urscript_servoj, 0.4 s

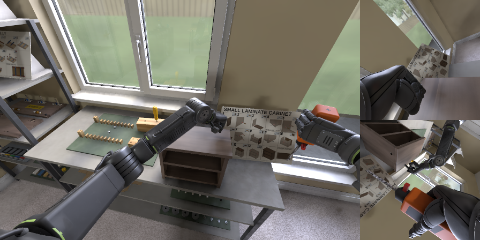R joints 79 85 -79 132 24 -26 -18, 536 -271 1208, 95 -25 -19, 24 97 -4, 38, tips 5 3 106, 17 61 109, 3 45 101, -10 45 98, -27 63 93. L joints 60 7 -49 68 47 -59 0, 658 -50 1035, 15 -13 -98, -72 67 -20, 0, tips 18 -37 67, 14 -40 105, 5 -37 62, -8 -34 56, -19 -32 50. Torso joints 800. Base. Head 12 38. Camera 139 15 1483, 77 16 -62, 21 -98 0
servoj([1.3759, 1.4843, -1.3704, 2.3111, 0.4229, -0.4611, -0.3178]) # right
rq_move(135) # right
set_thumb([0.005, 0.003, 0.106]) # right
set_index([0.017, 0.061, 0.109]) # right
set_middle([0.003, 0.045, 0.101]) # right
set_ring([-0.010, 0.045, 0.098]) # right
set_little([-0.027, 0.063, 0.093]) # right
servoj([1.0472, 0.1280, -0.8609, 1.1934, 0.8134, -1.0258, 0.0040]) # left
rq_move(255) # left
set_thumb([0.018, -0.037, 0.067]) # left
set_index([0.014, -0.040, 0.105]) # left
set_middle([0.005, -0.037, 0.062]) # left
set_ring([-0.008, -0.034, 0.056]) # left
set_little([-0.019, -0.032, 0.050]) # left
set_torso([0.800])
set_base([0.000, 0.000, 0.0000])
set_head([0.2095, 0.6634])

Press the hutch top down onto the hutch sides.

servoj([1.3776, 1.4836, -1.3702, 2.3128, 0.4287, -0.4636, -0.3215]) # right
rq_move(182) # right
set_thumb([0.003, 0.021, 0.107]) # right
set_index([0.016, 0.042, 0.106]) # right
set_middle([0.004, 0.034, 0.094]) # right
set_ring([-0.009, 0.035, 0.093]) # right
set_little([-0.027, 0.062, 0.093]) # right
servoj([1.0742, 0.0463, -0.8719, 1.0981, 0.8178, -0.9944, -0.0270]) # left
set_index([0.014, -0.040, 0.104]) # left
set_base([0.000, 0.000, -0.0002])
